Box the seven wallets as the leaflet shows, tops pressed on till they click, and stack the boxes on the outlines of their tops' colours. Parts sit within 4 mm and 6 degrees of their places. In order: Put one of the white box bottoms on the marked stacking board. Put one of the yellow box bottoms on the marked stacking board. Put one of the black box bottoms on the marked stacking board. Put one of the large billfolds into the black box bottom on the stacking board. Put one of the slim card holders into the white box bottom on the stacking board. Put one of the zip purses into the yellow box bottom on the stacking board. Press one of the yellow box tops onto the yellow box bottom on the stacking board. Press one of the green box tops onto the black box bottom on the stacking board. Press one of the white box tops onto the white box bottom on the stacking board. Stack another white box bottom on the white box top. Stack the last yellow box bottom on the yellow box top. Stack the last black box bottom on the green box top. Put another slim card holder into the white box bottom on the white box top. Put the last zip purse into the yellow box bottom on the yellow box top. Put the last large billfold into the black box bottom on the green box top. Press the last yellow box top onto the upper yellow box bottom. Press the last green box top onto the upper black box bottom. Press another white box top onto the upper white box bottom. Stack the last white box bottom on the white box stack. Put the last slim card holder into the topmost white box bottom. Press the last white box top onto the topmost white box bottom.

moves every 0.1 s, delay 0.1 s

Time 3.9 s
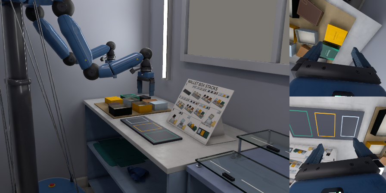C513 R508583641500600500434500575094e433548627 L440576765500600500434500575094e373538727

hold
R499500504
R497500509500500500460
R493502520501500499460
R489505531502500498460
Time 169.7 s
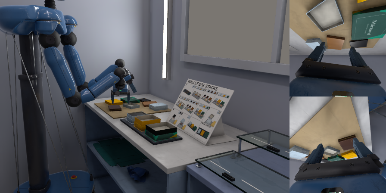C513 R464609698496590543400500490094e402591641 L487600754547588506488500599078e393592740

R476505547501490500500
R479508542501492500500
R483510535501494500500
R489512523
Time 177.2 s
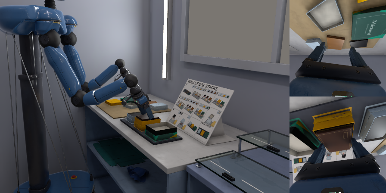C513 R512611622539589521454499589084e415586622 L487600753547588506488500599078e393592740

hold
hold
R500500500
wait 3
R499493500 L505501503498500499460
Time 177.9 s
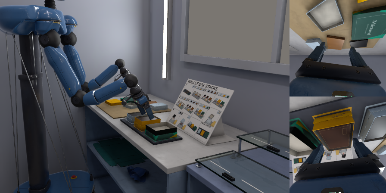C513 R512611622539589521454499589094e415586622 L487600753547588506488500599078e393592740

R500486502500500500460 L512503506495501499460
R501481515501500500460 L520506509491503498460
R503480531502501501460 L527508511488504497500
R504486544503501501460 L529509512485505496460
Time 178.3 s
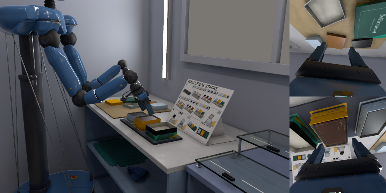C513 R512604627539589522454498589082e416586623 L493602756549587496491510599067e396591742

R505494552504501501460 L529508512483506495461
R504499555505502501466 L529508512483506495500
R504500555505502501500 L529509512484506495500
R505500555506502501500 L527512512486505495500
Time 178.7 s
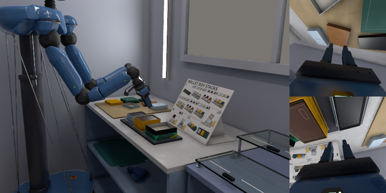C513 R513602650538589526457492590026e419585630 L506606762554579471501534594024e404588750

R505500556507502500500 L525515512488504496500
R504501556507502500500 L518516509492502497500
R505501555507502500500 L510514505497501498500
R505500555507503500500 L503509502
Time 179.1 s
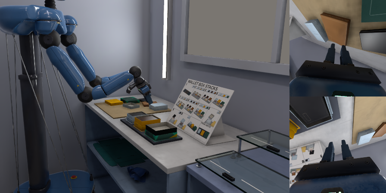C513 R515602674538586533460483590026e420583638 L515613766556571456508548588021e411583757

R504499555507503500500 L501503500500500500500
R504500555507502500500
R505500555507502500500
R505500555507502499500
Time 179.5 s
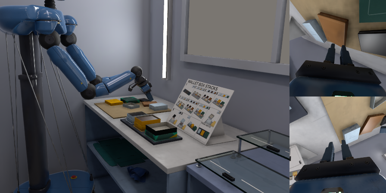C513 R516603699539583540464474589026e423580647 L516615767556570456509548587021e412582757

R506500555507502499500
R505500555506502499500
R505500555505502499500
R505502555505501499500
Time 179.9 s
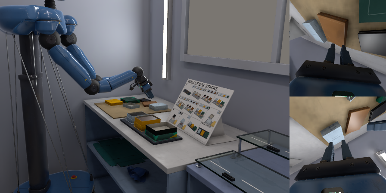C513 R518603723541579546466466588026e426575656 L516615767556571456509548588021e412583757

R505506552504501499500
R504514540503501499500
R503521527
R501522513
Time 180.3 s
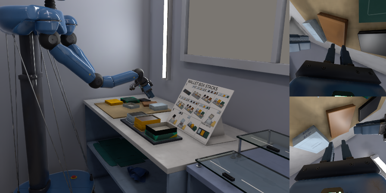C513 R519608744542576549468462587026e429567667 L516615767556571456508548588021e412583757

R501519503
R501511498
R501504498
R500501499501500500500
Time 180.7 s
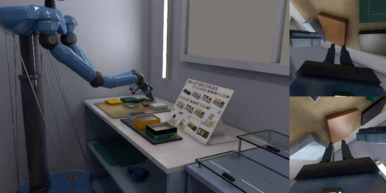C513 R520614746543576550467462586026e430565669 L516615767556571456509548588021e412583757

hold
hold
hold
R500504499 L500503499
R500508499499501500500 L500508499500501499500
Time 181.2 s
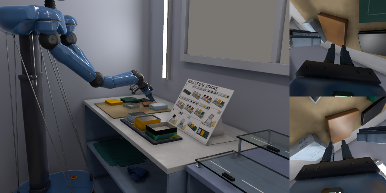C513 R520615746542575550467461586026e430565669 L516615767556571456509548588021e412583757

R500512499 L500512499
R500514500 L500514500
R500512500 L500511500
R500507500 L500507499
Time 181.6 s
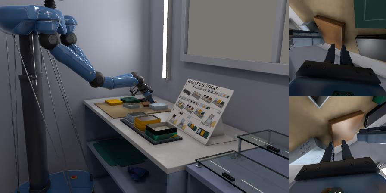C513 R520620745543576549468462587026e431565670 L516619766556570456510548587021e412583757

R499503501 L500502498
R499501503 L500500496
R499500505 L501499495
R499498507 L501499494
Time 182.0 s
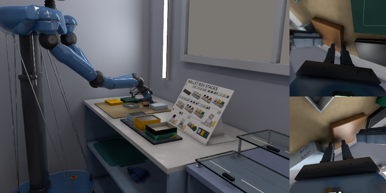C513 R520622746543576549468462587026e431564670 L516621766556570456510548587021e411583757

R498494506 L501495494
R498489506 L500490494
R499485505 L500486494
R499483505 L500485494
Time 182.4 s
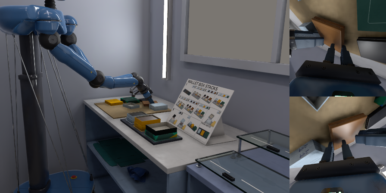C513 R520620747543576548469463587028e431563671 L516619765556571457509546588023e411583756

R498488505
L501497495
R498498506502500500500
hold
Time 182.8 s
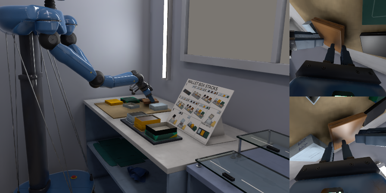C513 R520616746543576548469463587028e431564671 L516615765556571457509546588023e411583756

hold
hold
R498494505 L500495494
R498488505 L500489494
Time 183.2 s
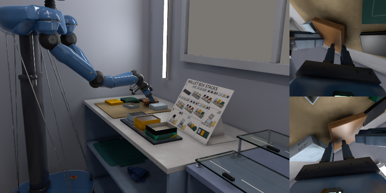C513 R520616747544576548469463588028e431564671 L516615765556571457509546588023e411583756

R498479502 L500481492
R497474497502499500500 L500475486
R496476482 L499476471
R495481466503499501500 L497482455499501501500
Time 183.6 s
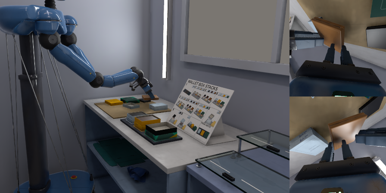C513 R520608744544576548469463588028e430566669 L516607763556571457509546588023e412583756

R494487457 L496488446
R494491454503498501500 L495492443499500501500
R494494454502498502500 L495495442
R494495454502498502500 L495496443498500502500
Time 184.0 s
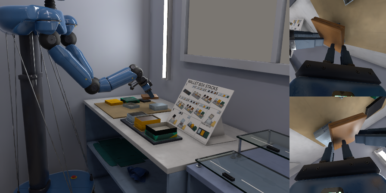C513 R518603723542576549469462587028e426575658 L515602742555573459507545589023e410586748

R494496454503498502500 L495495443498500502500
R494496453503498502500 L495496442499500502500
R494496453502498502500 L495496442
R494496453502498503500 L495495442498500501500
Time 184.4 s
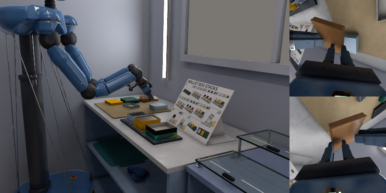C513 R517601701539577550468460586028e422580647 L513601719553575460505544590023e408587740

R494496454503498503500 L495495443498499502500
R494495454503498502500 L495495443499500502500
R494496454502498502500 L495495443499500501500
R494496453502498503500 L495495443499500501500
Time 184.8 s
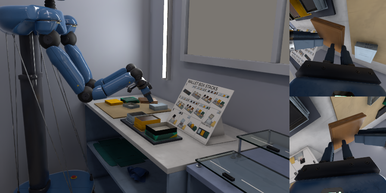C513 R515600679536578552468458585028e421583637 L512599697552577462502544590023e409587732

R494496453503498503500 L495495442499500502500
R494497453503498503500 L495495442498499502500
R495497454 L494495443498499502500
R495496454502498503500 L495494443499500502500
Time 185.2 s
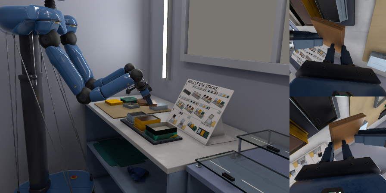C513 R514599656533578553468456584029e421583629 L510598674550578464499543590023e412584722

R494496454503498503500 L495494443499500502500
R494496453503498503500 L495495443
R494496453 L494495442498500501500
R494496453502499502500 L494494442498499502500
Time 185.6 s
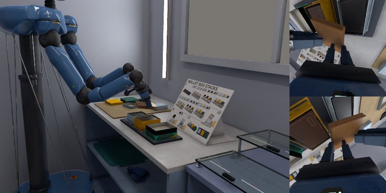C513 R513597634529578555468454583028e423581619 L509596652548580465496542591023e416579711

R494497454502499503500 L494494443
R494496454502498503500 L495494443498500501500
R494496454 L495494443499500501500
R494497453502499502500 L494494442498500501500
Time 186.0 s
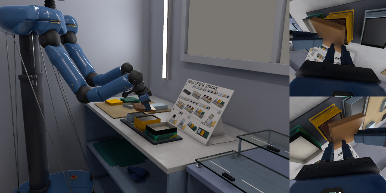C513 R511596611526579555469453582029e426577609 L507594630546582467493541591023e420571699

R494498453502499502500 L494495443498500501500
R494498456502498502500 L494496445498500501500
R495501462 L495498451
R496505469502499501500 L496501458
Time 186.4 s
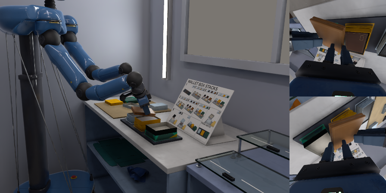C513 R510595590524579556469452582029e430571598 L506594608544584468492540591023e423557685

R497508481 L497505470497500500500
R497509492 L497507481
R498507500 L498504489
L499500493
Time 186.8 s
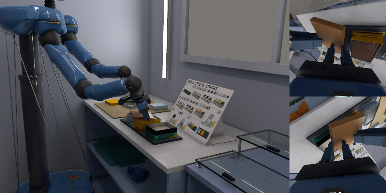C513 R509598580523579556469451581029e431567592 L505597598544584468491540591023e425545677

R499501505
hold
hold
hold
B500494505
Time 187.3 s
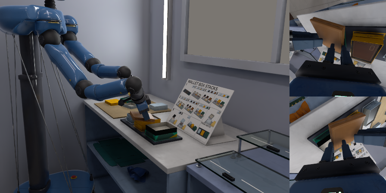C513 R509599580524579556469451582029e431566592 L505597598544584468491540591023e425544676

B502483515
B503471525
B504462531
B505455536
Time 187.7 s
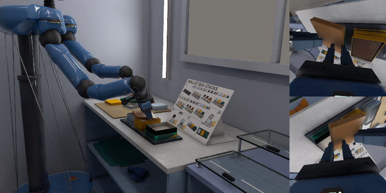C513 R514598581521580557465452580029e435566588 L509596599545583469488540591023e426544673

B505453539
L501498495 B505455539
B505460535
B504468528
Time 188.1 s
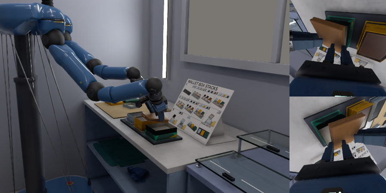C513 R529599579514579559456451576029e449566578 L522598596548584475477540589023e431544661

B502478519
B501489509
hold
hold
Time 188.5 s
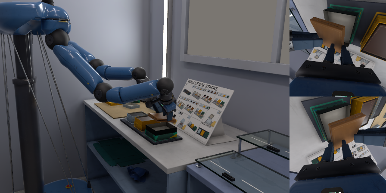C513 R537599580511579560452451573029e457566574 L529598596550584478472540587023e434544656

hold
hold
hold
hold
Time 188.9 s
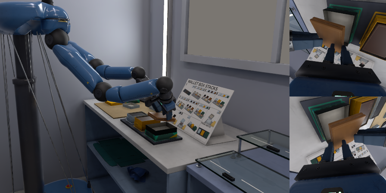C513 R536598581511579560452452573029e457566575 L528597597550584478472540587023e433544656

hold
hold
R496502506502499499500 L500499496498500496500
R496505506502499496500 L500502495499500493500
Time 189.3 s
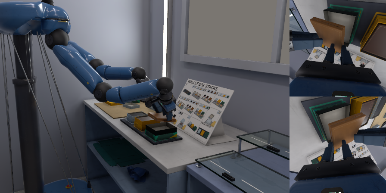C513 R537599580511579560452452573029e457566574 L528597597550584478472540587023e433544656

R496507505503499492500 L498505495499500490500
R496508505503499490500 L498506494498500488500
R495511505503499492500 L497510495498500489500
R496514506503499495500 L499512496499501492500
